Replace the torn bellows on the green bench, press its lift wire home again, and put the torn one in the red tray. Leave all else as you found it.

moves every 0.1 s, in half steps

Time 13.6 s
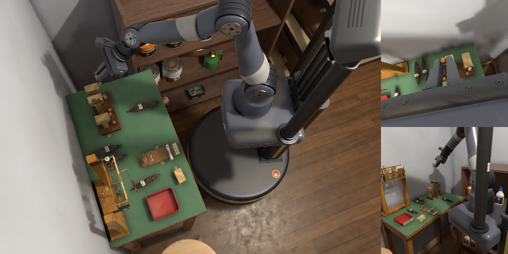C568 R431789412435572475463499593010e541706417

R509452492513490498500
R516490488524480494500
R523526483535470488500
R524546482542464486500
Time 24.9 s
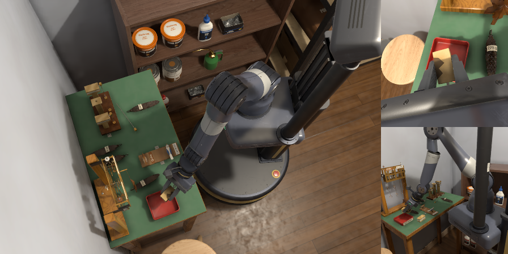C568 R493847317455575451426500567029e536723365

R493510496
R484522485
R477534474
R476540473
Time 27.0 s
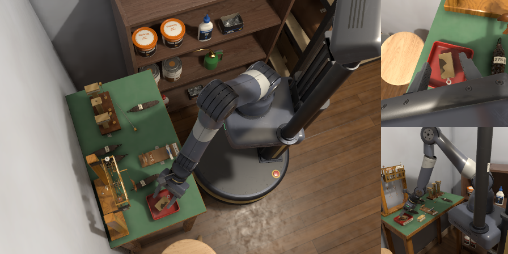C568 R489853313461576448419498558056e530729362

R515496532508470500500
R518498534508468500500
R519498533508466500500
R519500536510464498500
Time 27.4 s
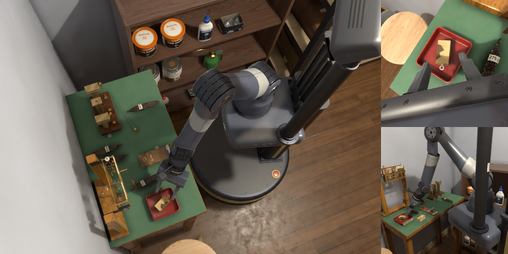C568 R492853320474580445407495537056e527726368

R521500537510462498500
R521500540510460498500
R524500545511458499500
R526500550513454498500
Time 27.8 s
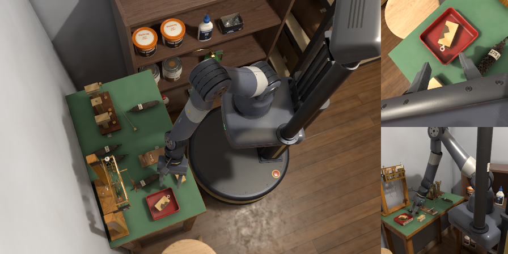C568 R497853329492584447400495507056e525724375

R527500554514450496500
R529500558515446498500
R527500556514448499500
R523500553513452498500
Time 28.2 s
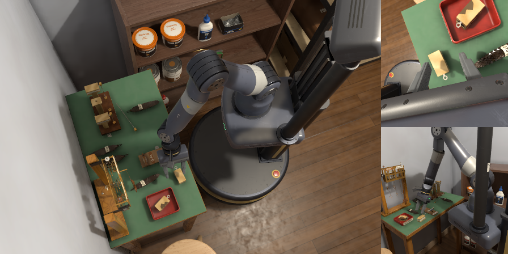C568 R502853341512589456405497469056e523722381

R516500539510464498500
R510500525506478500500
R506500514503490500500
hold
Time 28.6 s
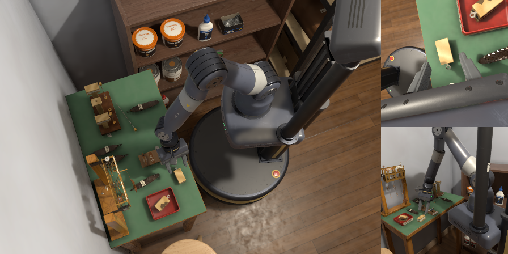C568 R504853345518591462410500455056e522722383

hold
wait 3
R501500499
hold
hold
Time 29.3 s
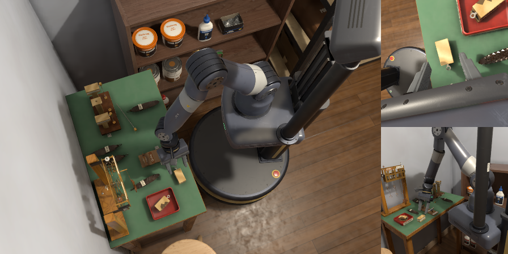C568 R504853345518591462410500456056e522722383

R501498501
hold
R503502500500500500494
R505514491
R509528484500498500495
R509536481
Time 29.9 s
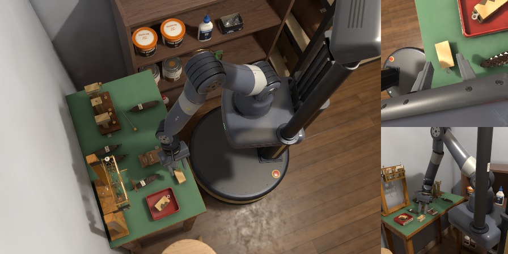C568 R505857343519591463411500455046e521725380

R509538484
R508536488
R506530490
R504522493
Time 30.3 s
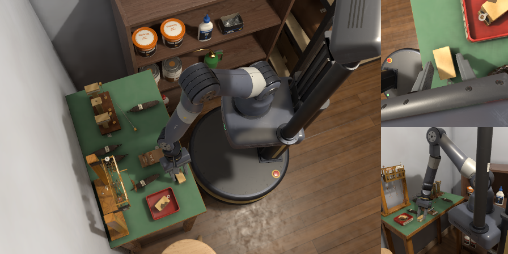C568 R506864339519591463411500455046e517731375

R503514497
R501506501
R501502501
hold
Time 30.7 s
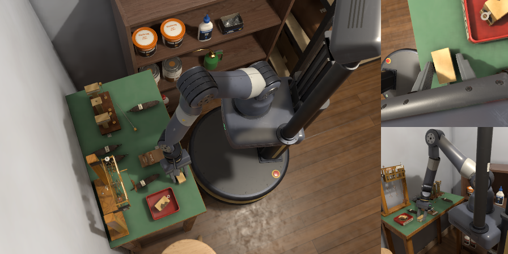C568 R506867339519591463411500455046e516732374

R501498501500500500496
hold
hold
R501498501500500500460
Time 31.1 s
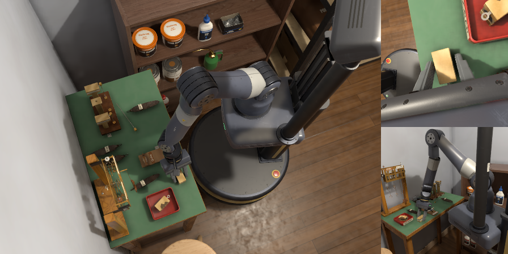C568 R507867339519591463411500455042e516732374

R501498501500500500460
R501500501500500500467
R500500503
hold
hold
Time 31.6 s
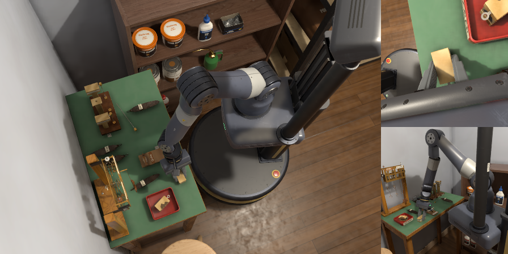C568 R506867339519591463411500455029e516732374

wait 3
R501478501
R500456500499500501500
R491438498497504503500
R479434497495508506500
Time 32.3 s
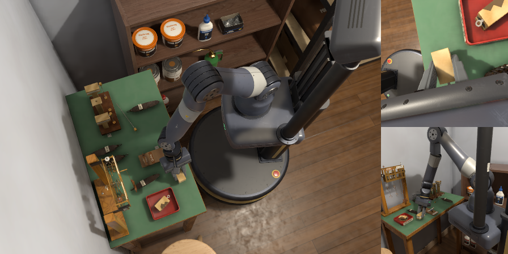C568 R506859338517591462410499456029e521726377

R450434496488518513500
R422440495483528522500
R400444502483534528500
R388446515483540531500
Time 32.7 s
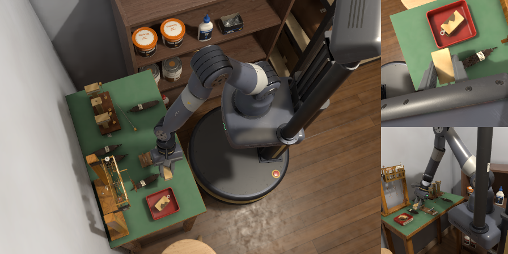C568 R490846338496587451405481474029e526719384

R386448532488542529500
R388450548492542527500
R396452560496542526500
R402454571498544523500
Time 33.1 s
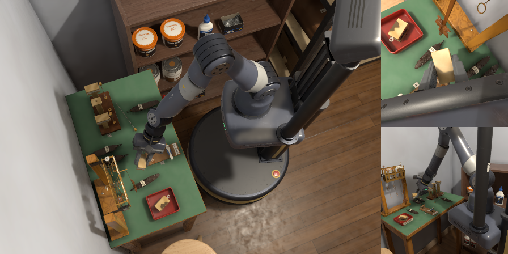C568 R466835347464579452408461506029e527716391

R410456583501546520500
R416462594502548518500
R425464602504548514500
R434468610506548508500
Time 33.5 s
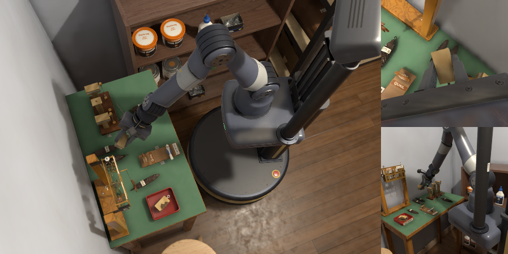C568 R447827366440574470421450536029e528713397

R447474614506546502500
R460480614504546498500
R475486598501540496500
R486494579498534493500
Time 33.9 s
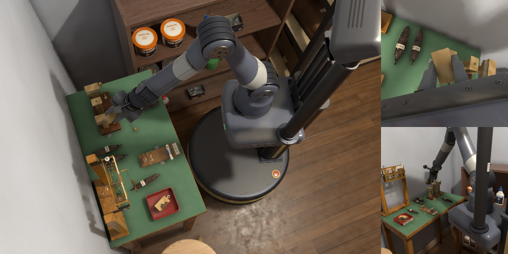C568 R438823389434574493436449558029e529713403

R491498567498528490500
R494498567497528489500
R502504576491534484500
R506510583484540475500
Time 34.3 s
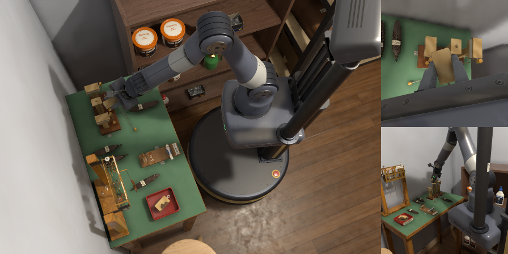C568 R437823404440580504447457573029e528713407

R508514569474538472500
R505512545467530474500
R494508519465522479500
R479504497465514488500
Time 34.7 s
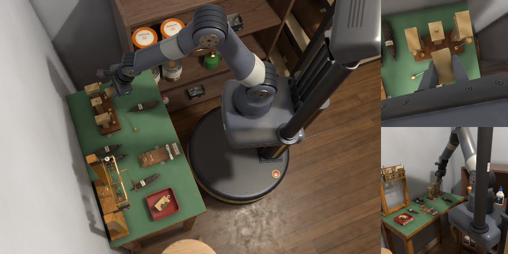C568 R437826415458591497461485591029e524715414

R462502485471508493500
R454502480481504497500
R448504478
R445506478
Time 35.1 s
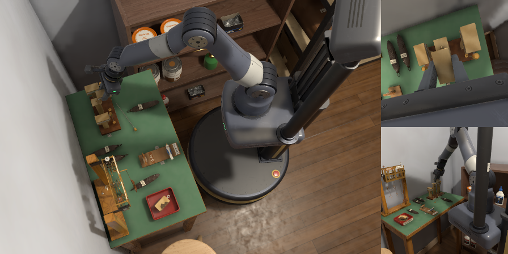C568 R427827411461591485464500593029e517721415

R456506483
R472504489
R488500495
hold
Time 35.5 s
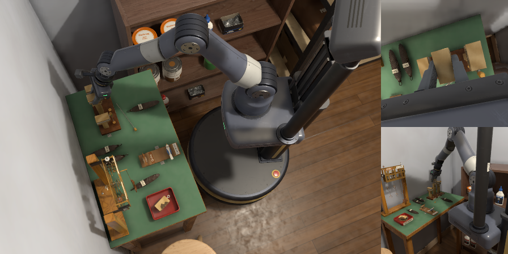C568 R420828408461591485464500593029e512726414

hold
hold
hold
R501504501497500500500
R501510501
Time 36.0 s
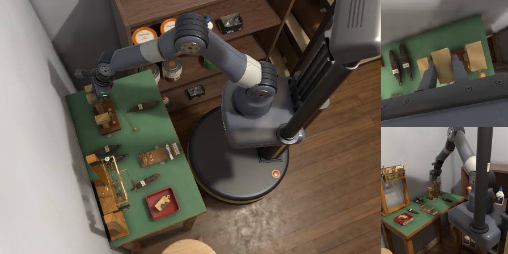C568 R420829408461591484464501593029e512726414

R500514500
R501516501
R501514501
R501514501
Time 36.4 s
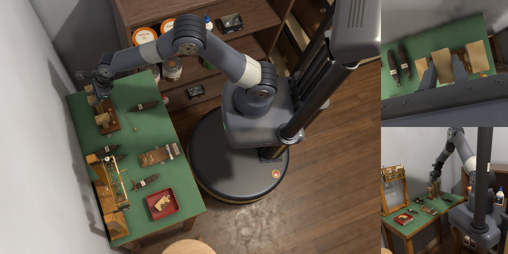C568 R420831408461591484464501593029e511727415

R501518501
R501524501500502500500
R500520500
R501524501
